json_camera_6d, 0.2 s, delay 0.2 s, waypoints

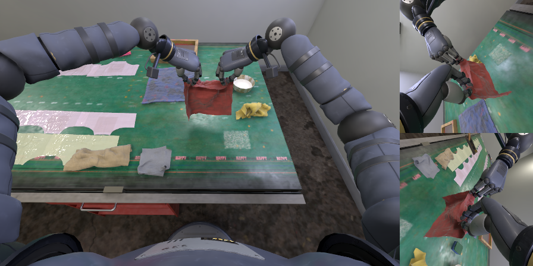R 98 -195 607, -4 28 96, -100 -4 -3, 0, tips 16 41 123, 24 55 126, 6 52 125, -11 43 56, -22 42 51. L -35 -195 606, 3 28 96, -100 4 2, 0, tips 17 -40 123, 24 -55 126, 7 -53 125, -10 -43 56, -22 -42 51. Base. Head 0 55. Camera 1499, 0 -57 -82
{"right": {"position": [0.098, -0.195, 0.607], "rotation": [-0.034, 0.959, -0.283, -0.999, -0.042, -0.025], "gripper": 0.000, "thumb": [0.016, 0.041, 0.123], "index": [0.024, 0.055, 0.126], "middle": [0.006, 0.052, 0.125], "ring": [-0.011, 0.043, 0.056], "little": [-0.022, 0.042, 0.051]}, "left": {"position": [-0.035, -0.195, 0.606], "rotation": [0.034, 0.960, -0.278, -0.999, 0.041, 0.019], "gripper": 0.000, "thumb": [0.017, -0.040, 0.123], "index": [0.024, -0.055, 0.126], "middle": [0.007, -0.053, 0.125], "ring": [-0.010, -0.043, 0.056], "little": [-0.022, -0.042, 0.051]}, "base": [0.000, 0.000, 0.000], "head": [0.001, 0.960]}

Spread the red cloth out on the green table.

{"right": {"position": [0.102, -0.210, 0.628], "rotation": [-0.034, 0.972, -0.232, -0.999, -0.042, -0.028], "gripper": 0.000, "thumb": [0.017, 0.059, 0.116], "index": [0.021, 0.044, 0.121], "middle": [0.005, 0.043, 0.120], "ring": [-0.011, 0.043, 0.056], "little": [-0.021, 0.041, 0.052]}, "left": {"position": [-0.035, -0.210, 0.629], "rotation": [0.036, 0.973, -0.226, -0.999, 0.043, 0.027], "gripper": 0.000, "thumb": [0.017, -0.056, 0.116], "index": [0.021, -0.043, 0.121], "middle": [0.005, -0.045, 0.120], "ring": [-0.010, -0.043, 0.056], "little": [-0.022, -0.042, 0.051]}, "base": [0.000, 0.000, 0.000], "head": [0.000, 0.960]}
